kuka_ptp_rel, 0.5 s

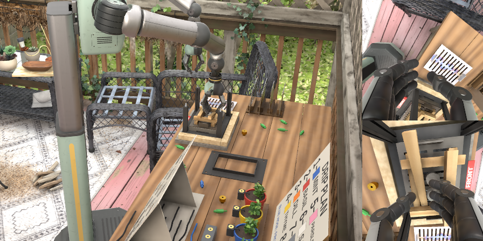R joints 75 -5 -114 54 -64 1 2, 546 24 115, -2 -2 -100, -87 50 1, 23, tips 0 -21 145, 23 20 147, 0 20 146, -23 20 147. L joints 93 50 -123 91 -58 1 -51, 529 353 193, 1 -1 -100, 100 -3 1, 15, tips 0 17 145, 23 -16 147, 0 -16 147, -23 -16 147. Torso joints 939. Base. Camera -48 -1870 1113, 20 86 -47, 98 -22 2

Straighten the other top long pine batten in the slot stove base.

R: PTP_REL {A1 0.66, A2 -8.21, A3 -4.96, A4 -11.15, A5 -10.08, A6 6.57, A7 -4.70}
R: GRIP(23.6)
L: PTP_REL {A1 0.02, A2 -0.05, A3 0.02, A4 0.05, A5 -0.05, A6 -0.03, A7 0.09}
L: GRIP(15.9)
